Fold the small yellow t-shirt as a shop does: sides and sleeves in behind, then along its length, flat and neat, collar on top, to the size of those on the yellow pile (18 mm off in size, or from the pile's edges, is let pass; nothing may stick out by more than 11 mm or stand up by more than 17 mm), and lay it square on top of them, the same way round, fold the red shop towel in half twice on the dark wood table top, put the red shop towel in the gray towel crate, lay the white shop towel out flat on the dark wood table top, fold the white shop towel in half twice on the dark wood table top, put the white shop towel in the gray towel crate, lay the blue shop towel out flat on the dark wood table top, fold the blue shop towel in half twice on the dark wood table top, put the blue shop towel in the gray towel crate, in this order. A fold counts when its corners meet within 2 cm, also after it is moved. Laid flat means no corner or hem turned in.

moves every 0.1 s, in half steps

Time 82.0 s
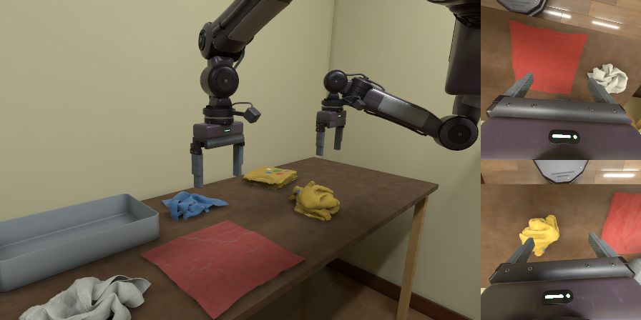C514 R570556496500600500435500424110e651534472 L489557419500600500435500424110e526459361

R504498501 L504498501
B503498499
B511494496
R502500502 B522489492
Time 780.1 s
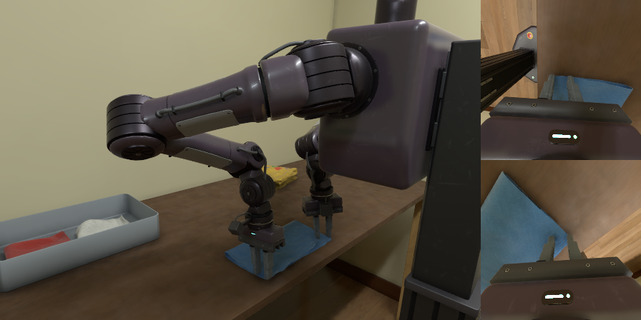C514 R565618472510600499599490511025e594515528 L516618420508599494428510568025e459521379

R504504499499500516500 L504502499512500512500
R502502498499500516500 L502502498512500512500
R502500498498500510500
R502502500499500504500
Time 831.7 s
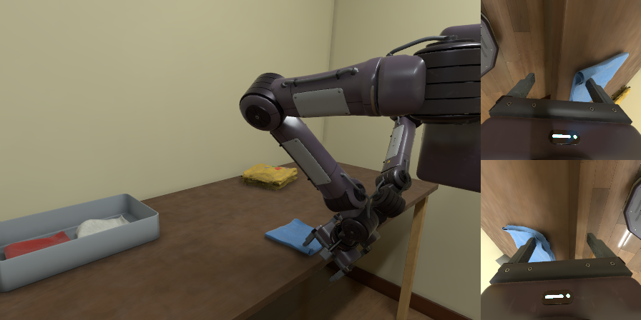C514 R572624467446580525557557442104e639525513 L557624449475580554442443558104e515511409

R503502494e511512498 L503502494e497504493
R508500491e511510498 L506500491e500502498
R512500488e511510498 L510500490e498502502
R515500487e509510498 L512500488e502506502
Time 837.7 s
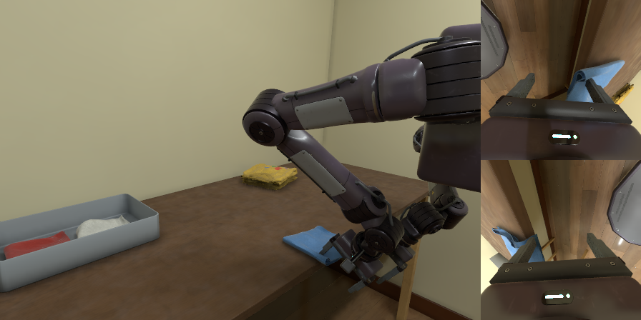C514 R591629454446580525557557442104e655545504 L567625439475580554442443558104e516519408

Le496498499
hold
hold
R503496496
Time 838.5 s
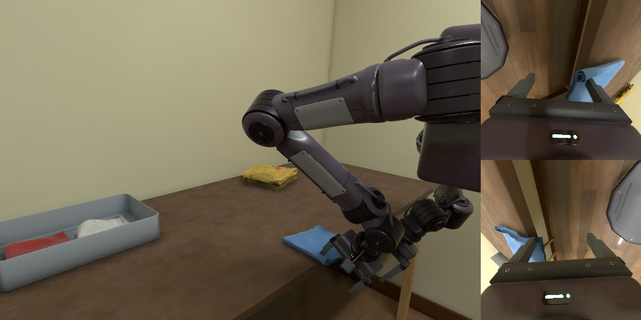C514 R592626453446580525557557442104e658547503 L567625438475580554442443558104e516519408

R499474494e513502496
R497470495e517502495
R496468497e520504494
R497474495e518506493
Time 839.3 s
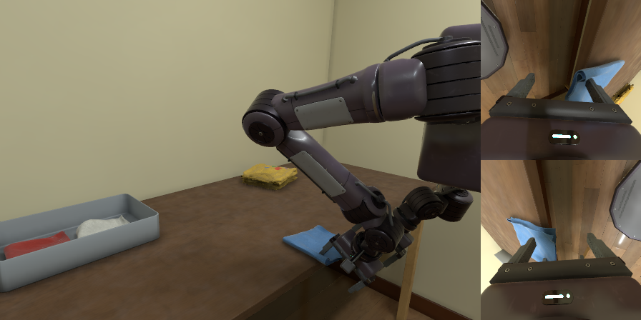C514 R587619453446580525557557441104e665548501 L567625439475580554442443558104e516519408

R476504510e508496502
R482506507
R491510502
R498516500
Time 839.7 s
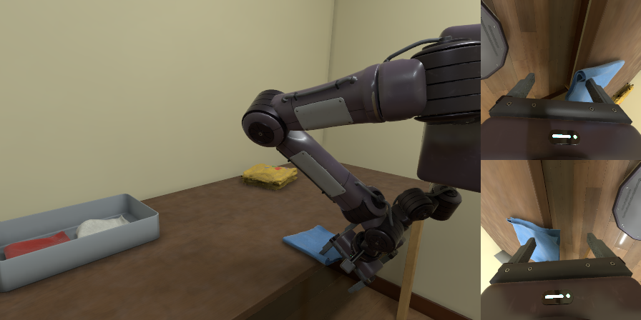C514 R584621455446580525557557441104e666548501 L567625439475580554442443558104e516519408

R500522498
R500518498
R500514498
hold
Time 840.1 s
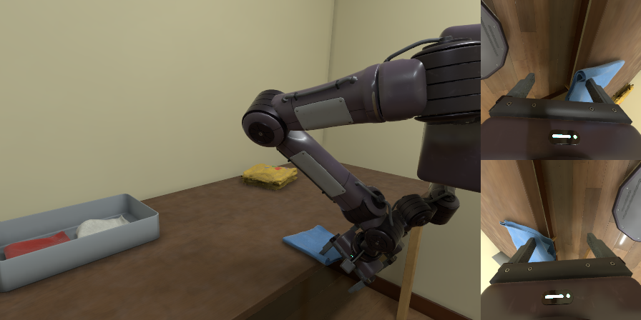C514 R584625455446580525557557441104e666549500 L567625439475580554442443558104e516519408

hold
hold
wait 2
R495500503 L495500503
R490500508 L491500506e494488501
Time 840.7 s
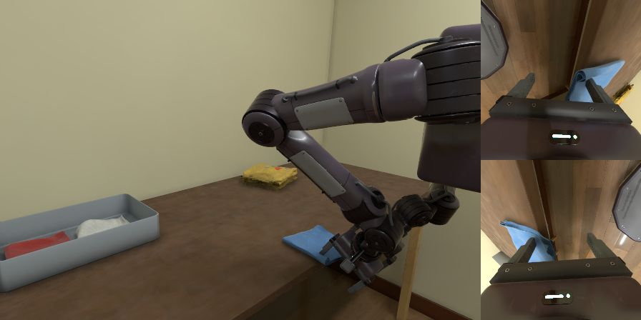C514 R583625456446580525557558442104e666549500 L566625439475580554442443558104e516519408

R485500515 L486500511e494486499
R480500519 L483498513e493486497
R480502517 L483498513e493488495
R481500515 L485500513e496490497
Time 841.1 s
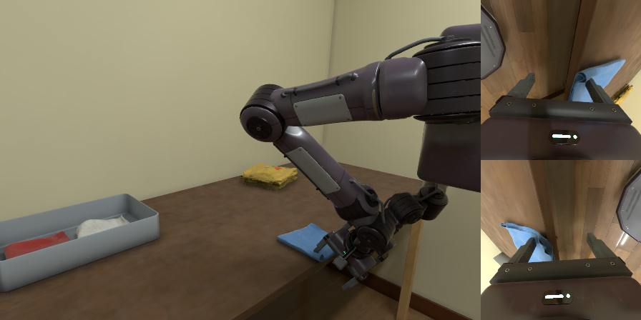C514 R579625460446580526557558442104e667547501 L563625442475580554442443558104e514516407

R485500513 L488500512e496488501
R488500512 L490500508e498490502
R490500508 L493500507e496494499
R493500505 L493500505e496494499
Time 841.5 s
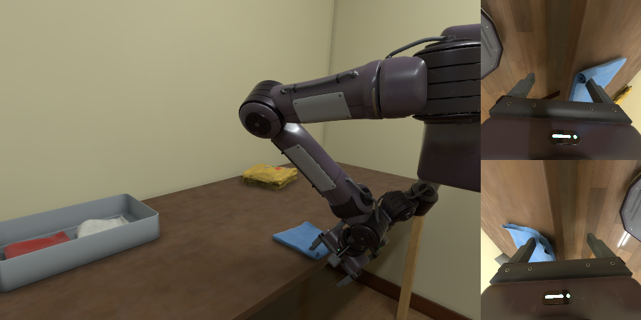C514 R576625463446580526557558442104e668547501 L560625444475580554442443558104e514515407

R496500501 L495498503e498494500
R498498500 L498496500e496496497
R500488498 L500488498e491494492
R500478498 L500478498e489492486
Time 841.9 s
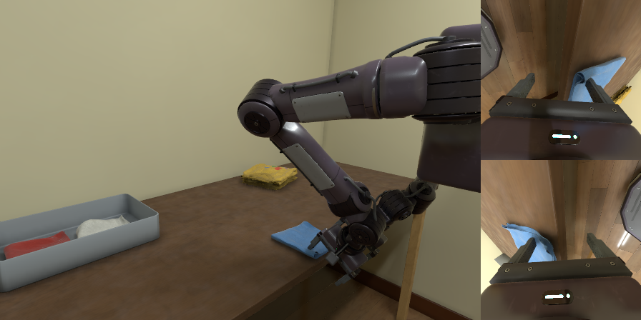C514 R576624463446580525557557442104e669546502 L560624445475580554442443558104e513514406

R501472496 L500472500e485490483
R503468496 L502468498e482492478
R504462499 L500462498e479492472
R506458499 L500458498e478492467
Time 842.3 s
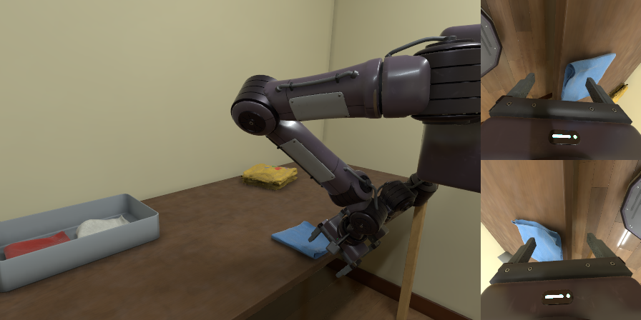C514 R576617463446580525557557442104e671544503 L560617445475580554442443558104e510512401

R507464497 L500464498e481498470
R505472497 L502474498e487502475
R502484498 L502484498e490502486
L500494498e496498497
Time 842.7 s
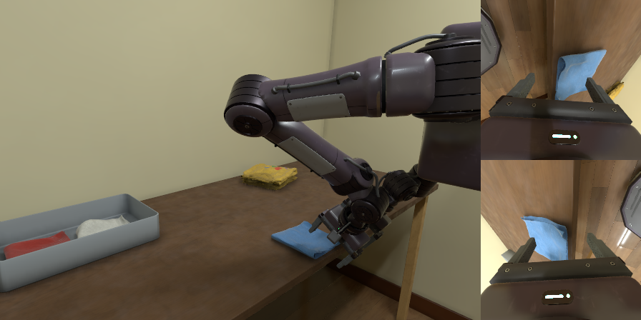C514 R577611464446580525557557442104e672541504 L560611445475580554442443558104e507512396

Le498498502
Le498498502
Le498498502
Le498498502
Le498498502
Le498498502
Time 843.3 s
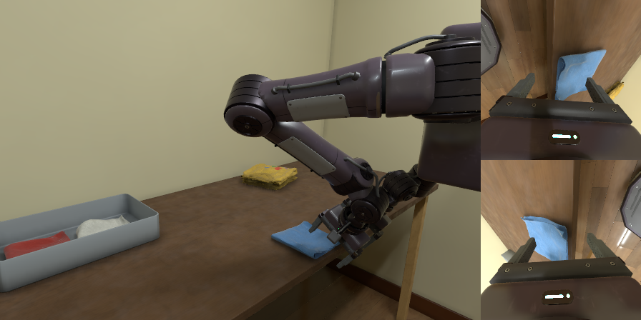C514 R577611464446580525557557442104e672541504 L560611445475580554442443558104e507512396

Le498498502
Le498498502
Le498498500
Le498498500
L500500498
R500510498 L500510500
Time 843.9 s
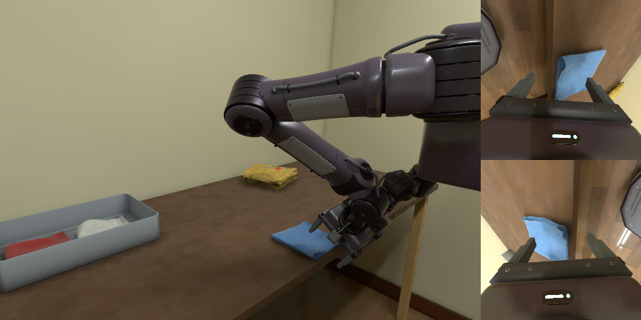C514 R577611464446580525557557442104e672541504 L560611445475580554442443558104e507512396

R498520500 L499520504
R498532502 L497530507
R497538504 L495536507
R498536500 L497536506
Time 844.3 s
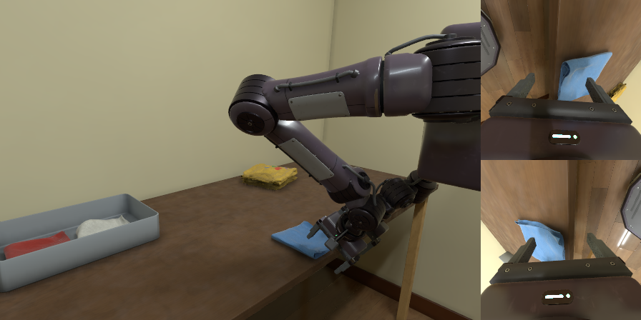C514 R576617464446580525557557441104e671543503 L559617446475580554442443558104e510512401

R500530498 L498532502
R502526498 L500528498
R500524498 L500522498
R501516496 L500514498
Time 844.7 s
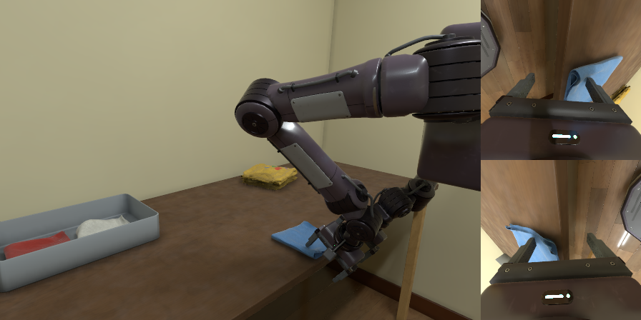C514 R576624465446580525557557442104e670545501 L558624447475580554442443558104e512514405

R503506496 L501508496e509496516
R507502493 L505502493e508496514
R512500490 L510500490e503500507
R516500483 L515500485e500506502
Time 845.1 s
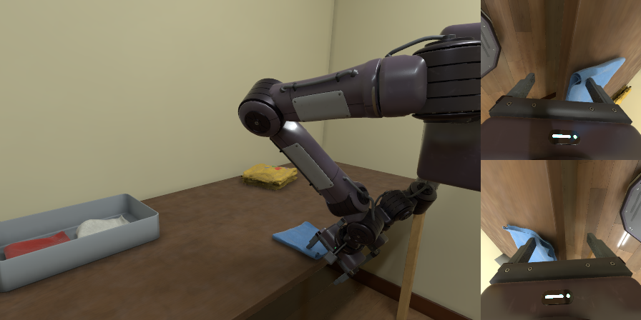C514 R577625464446580525557557442104e670546501 L559625446475580554442443558104e514514407

R518500479 L518500481e500510500
R523500476 L521500478e502512500
R523500474 L521500476e502512500
R521500476 L520500479e500512500
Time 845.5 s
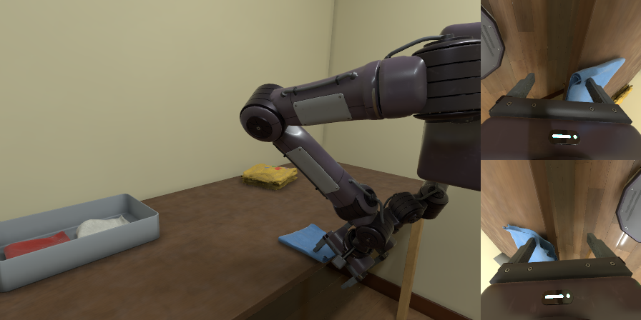C514 R581625459446580525557558442104e669547501 L564625442475580554442443558104e515517407

R518500481 L515500485e500508502
R510500490 L508500489e500504500
Le498498502
Le498498500
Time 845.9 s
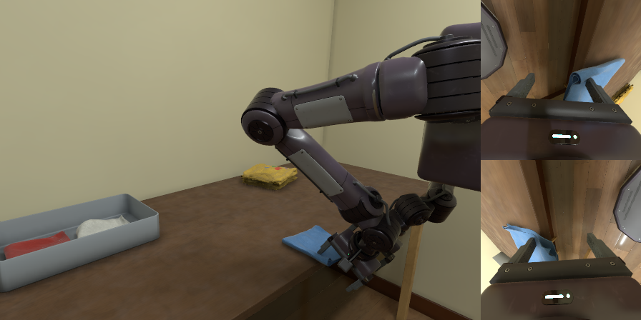C514 R583625457446580525557558442104e668548500 L565625440475580554442443558104e515518407

hold
hold
R498498498500500500494 L500498500500500500494
R496496499500500500481 L497496504500500500482
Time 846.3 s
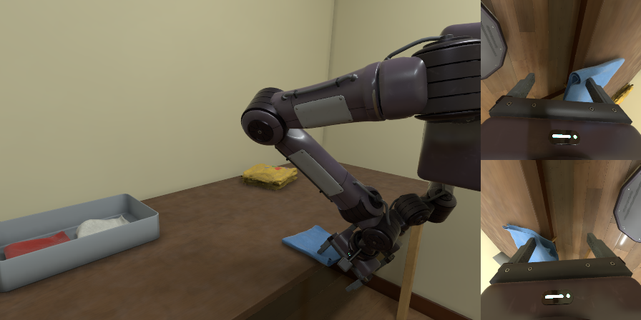C514 R583625457446580526557558442104e668548500 L565625440475580554443443558104e515518407

R493494503 L495494505
R493492507500500500469 L493490507500500498469
R495492507 L493490505
R497494504500500498481 L493494505500500500483
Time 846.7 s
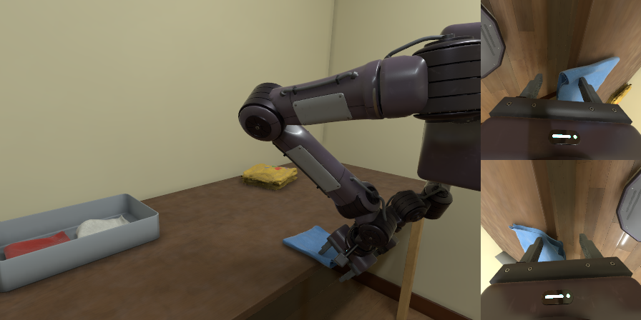C514 R581622459445579526557558442067e668547501 L564622442475580555443442558067e514516406

R495494503 L493494507500500500500
R497498504498500498487 L493496505498500498487
R495494505 L491494506
R497498504498498498487 L493496505498502500487
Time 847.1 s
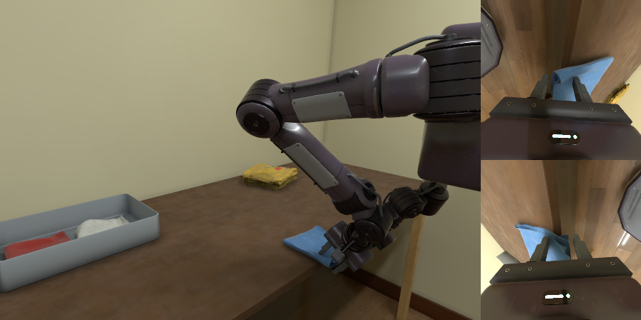C514 R579621461445579526557558442042e669546501 L562621444475579555443442558042e513514405

R493496507498500498500 L493494507
R495498503498500498490 L495496505498500498490
R495496505 L493496507
R498500502 L496500501
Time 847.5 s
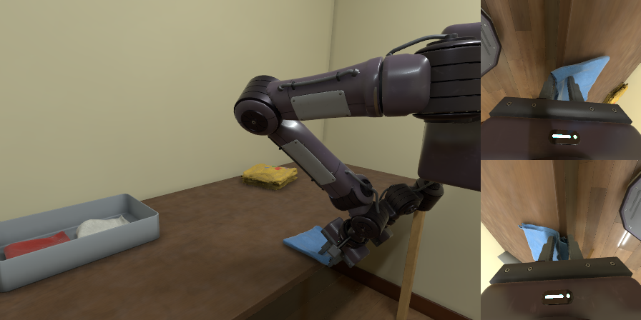C514 R578619462445580526557558442027e670545502 L560619445475580555442442558027e512513404

L498500502
hold
hold
R500500498500500498503 L500500500500500500503
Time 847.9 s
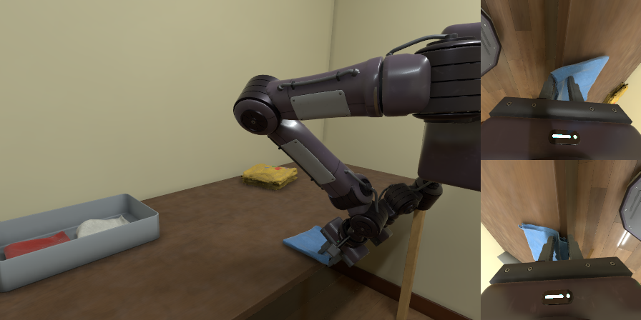C514 R578619462446580526557558442027e671545502 L560619445476580555442442558027e511513404

hold
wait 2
L500500498500500500497
hold
hold
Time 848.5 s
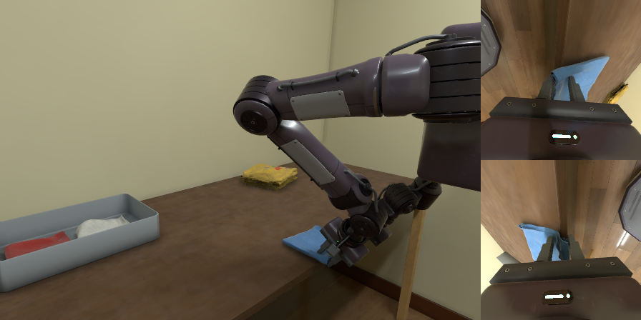C514 R578619462446580526558557442030e670545502 L560619445475580555442442558030e511513404

L500500498500500500509
hold
hold
hold
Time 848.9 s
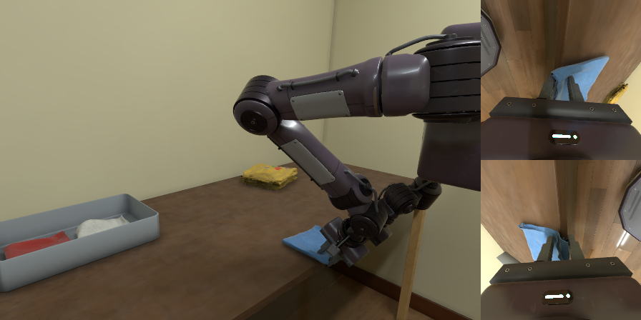C514 R578619462446580526558557442030e670545502 L560619445475580555442442558027e511513404

hold
hold
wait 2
R503502496500500500506 L503502496500500500507
R505504493500500500520 L505504495500500500521
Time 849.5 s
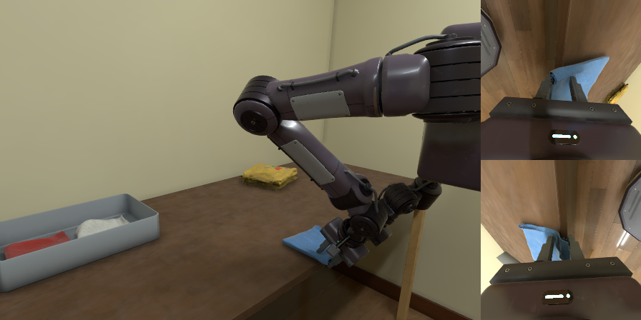C514 R578619462446580526558557442030e670545502 L560620445475580555442442558036e511513404

R508506491 L508504491
R511510488500500500533 L508506489500500500514
R513512486 L510508490
R512510488500500500531e494502501 L510506492500500500507
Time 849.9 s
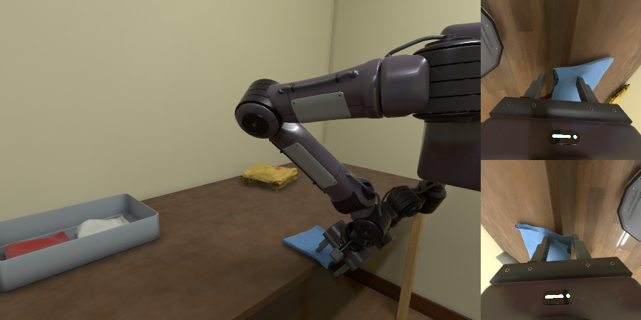C514 R580621461446580526557558442053e669546501 L562621443475580555442443558064e512515405

R508508491 L506504491
R505504493 L503504493
L503502494
hold
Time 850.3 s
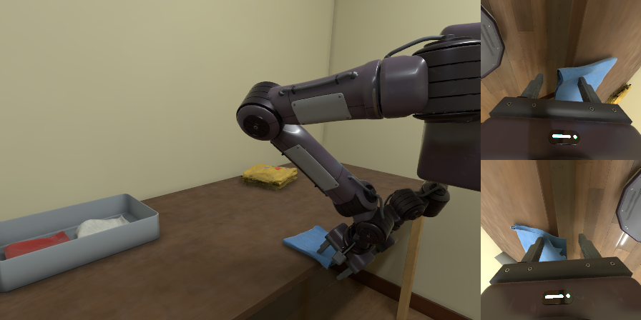C514 R581622460446580526557558442070e668546501 L563622442475580555442443558070e513516405

hold
hold
R500500498500500500512 L500500500500500500511
R498500500 L498500502
R495500503500500500530 L495500503500500500530
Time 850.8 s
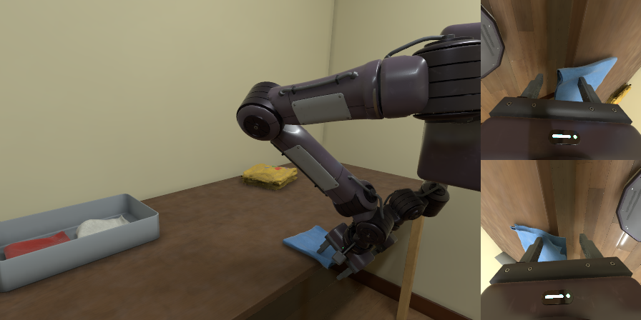C514 R580622460446580526557558442081e669546501 L563622443476580555442443558070e513516405

R492500509 L490500508
R490500510500500500514 L488500512500500500532
R488498512 L488498512
R488498512 L488498512500500500510
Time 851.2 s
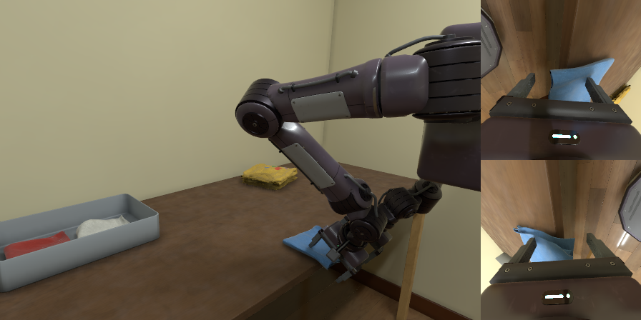C514 R578622463446580526557558442102e669545502 L560622445476580554442443558103e512514405

R488500512 L488500512
R488500510 L488500512
R488500510 L488500512
R488498510500500500503 L488498512
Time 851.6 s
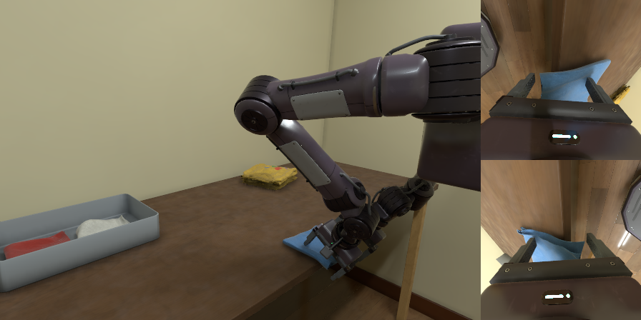C514 R575623466446580526557558442102e670545502 L557623448476580554442443559103e512513405

R488496510500500500503 L488496510
R490494510500500500503 L488494510e492494490
R492494509500500500503 L490494508e489500484
R493496503 L493496505e489502484
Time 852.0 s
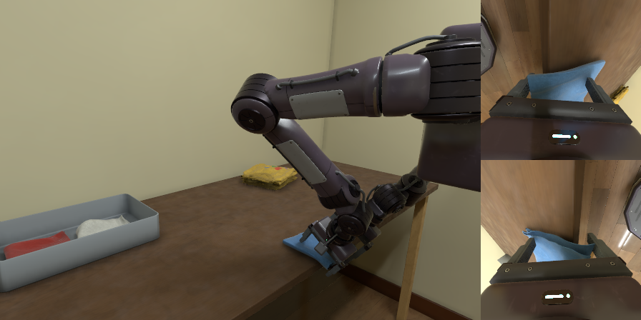C514 R573622468446580526557557442105e671545502 L554622451476580554442443559103e510512402

R496498499500500500497 L498498502e494502491
L500498500e498500498
R500498498500500500508 Le500500500
hold
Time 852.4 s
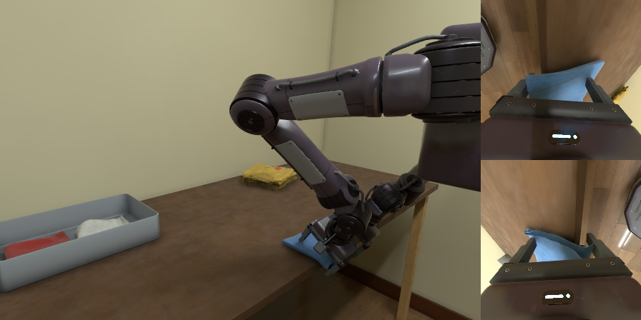C514 R572622468446580525557557441102e670545502 L554622451476580554442443559103e510512401

hold
hold
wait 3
R503498496500500500494 L503498496502500500496e497504493
R505494495500500500490 L505494495502500500485e492504488
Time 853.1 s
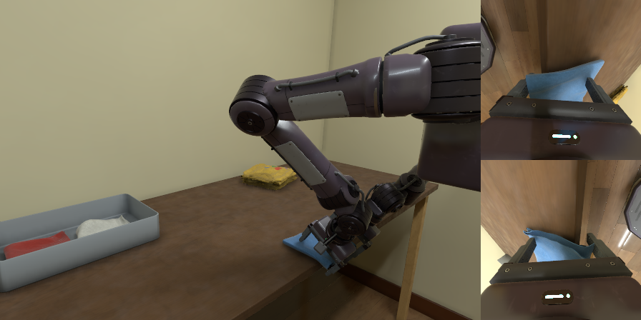C514 R572621468446580525557557441103e671545502 L554621451475580555443442558103e510513401

R507492493500500500490 L505492493500500500500
R508490491502500500490 L508490491500500500474
R508490491502500500484 L508490491
R508490489500500500473 L508490491500500500463
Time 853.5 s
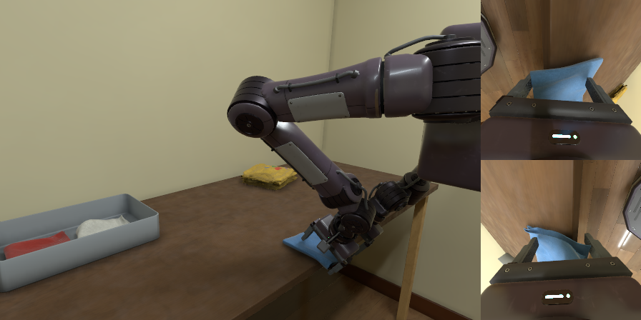C514 R574619467446580526558557442093e671544502 L556619449475580555443442558103e509513399

R508490491 L508490491
R508492491500500500460 L508490491500500500460
R508492491 L508490491500500500470
R510490490500500500460 L508492489500500500472
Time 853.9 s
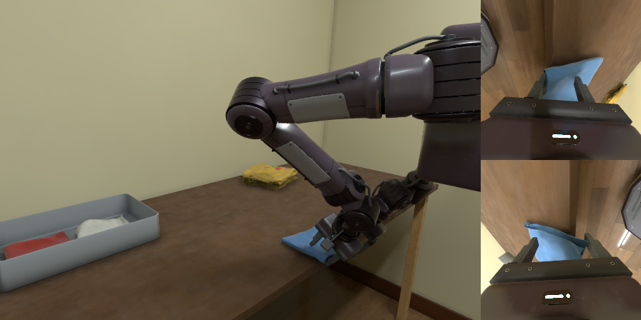C514 R575618465446580525558557442093e671544502 L558617448476580555442443558047e508514397

R510490490 L508492489
R508492491 L508492491500500500493
R506494491500500500460 L505492493
R504494491500500500468 L505494495
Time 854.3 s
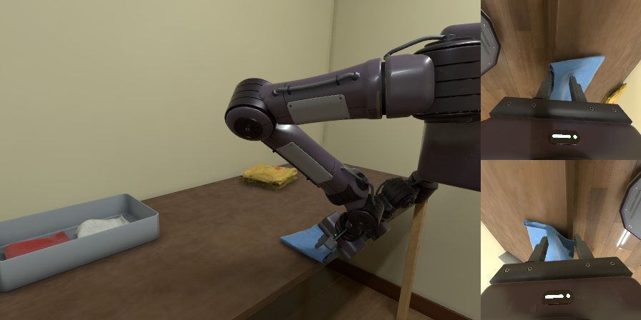C514 R577616464446580525558557441045e672543503 L559616446476580554442443558034e507514396

R503496494
hold
hold
hold
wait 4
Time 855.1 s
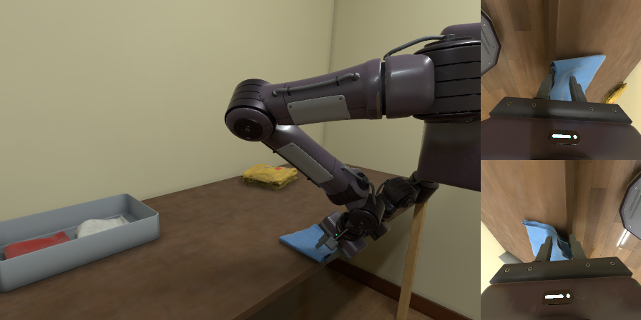C514 R577616463446580525558557441034e671543503 L559616446476580554442443558034e507514396

R503500496502500500495 L503500496502500500495
R503500494502500500484 L503500494502500500484
R505500493 L505500493500500500500
R508502491500500500475 L505500493500500500475
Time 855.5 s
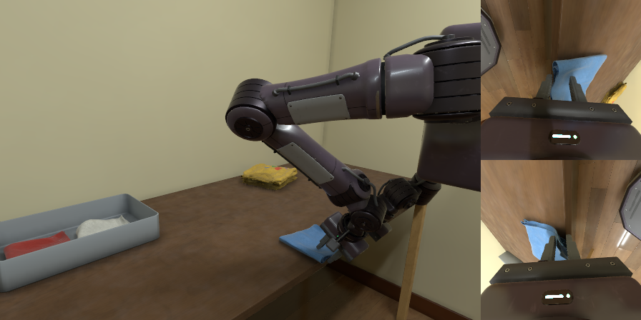C514 R578616463446580526557557442013e671543503 L560616445476580555442443558029e508514397

R508502491 L505502493
R505502493500500500497 L505504493500500500486
R505502495
R505504495 L503502494500500500497
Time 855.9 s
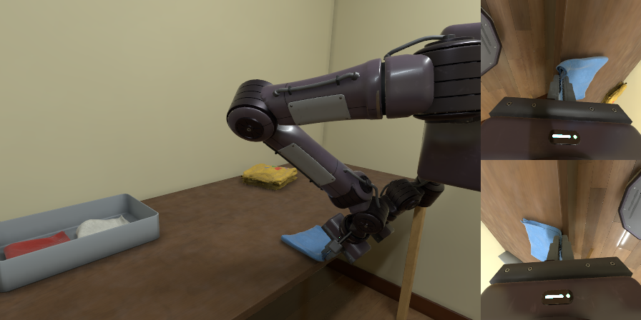C514 R579616462446580526557557442005e670543503 L561616445475580555442442558005e508515397

hold
L503504496
R503504496500500500509
hold
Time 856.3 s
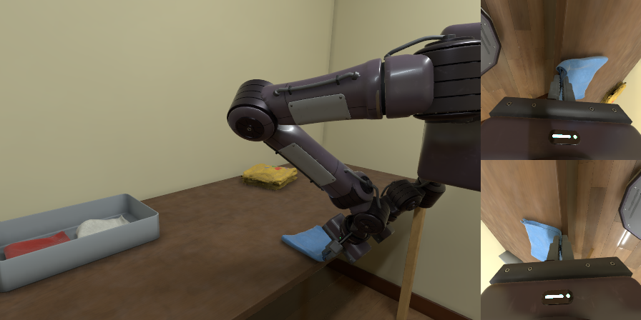C514 R579617461445580526557558442005e670544503 L561616444475579555443442558005e508515398

R502502498 L503504496498500500509
hold
hold
hold
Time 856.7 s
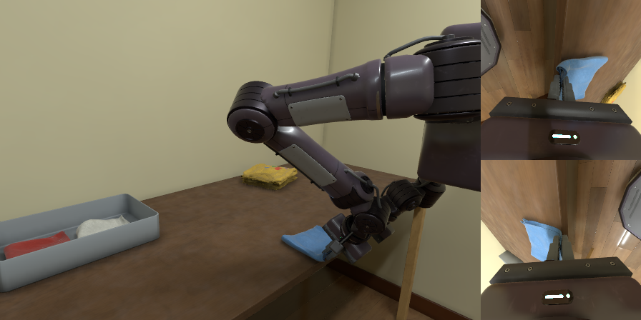C514 R579617461445580526557558441005e670544503 L561616444475580555443442558006e508515397

hold
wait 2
R502502498500500498507 L500502498498500500505
hold
hold
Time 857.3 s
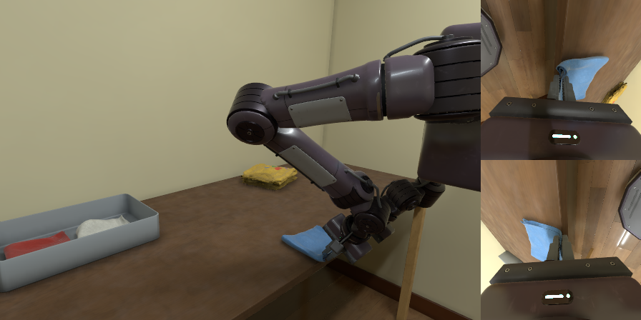C514 R579616461446580526557557442005e670544503 L561617444475580555443442558006e508516397

hold
hold
hold
R500502498500500500490 L500502498500500498490
hold
